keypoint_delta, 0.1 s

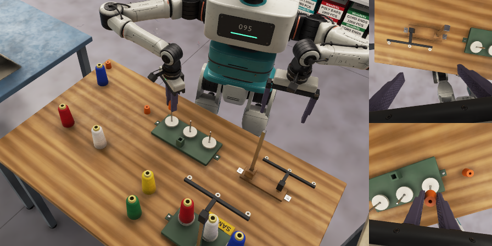R -20 1014 948, 0 100 0, -47 0 88, 28. L 363 858 775, 0 100 0, -95 0 30, 128. Base. Camera 1144, 2 76 64, 100 -3 0

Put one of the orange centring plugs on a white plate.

R499504499495500516509500488 L500500500 B500500500
